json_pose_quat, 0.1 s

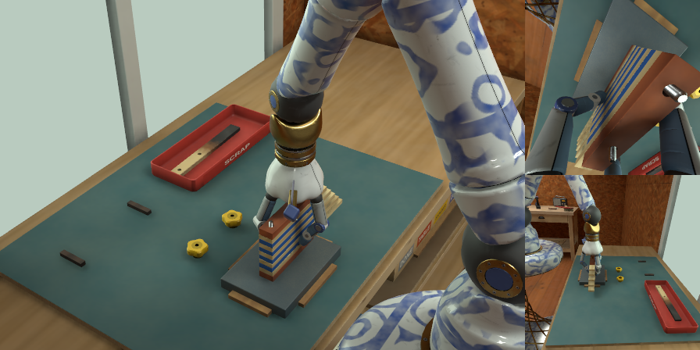R 408 -113 918, 1 -2 -100, 100 -1 1, 40, tips 0 -18 147, 28 17 146, -28 18 147. Base. Camera -34 610 1638, 46 -67 -58, -83 -56 -1
{"arm": {"position": [0.408, -0.113, 0.918], "rotation": [0.011, 0.712, 0.702, -0.003], "gripper": 0.040, "thumb": [0.000, -0.018, 0.147], "index": [0.028, 0.017, 0.146], "middle": [-0.028, 0.018, 0.147]}, "base": [0.000, 0.000, 0.000]}

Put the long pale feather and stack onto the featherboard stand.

{"arm": {"position": [0.408, -0.112, 0.919], "gripper": 0.042, "thumb": [0.000, -0.020, 0.147], "index": [0.029, 0.018, 0.146], "middle": [-0.029, 0.018, 0.147]}, "base": [0.000, 0.000, 0.001]}
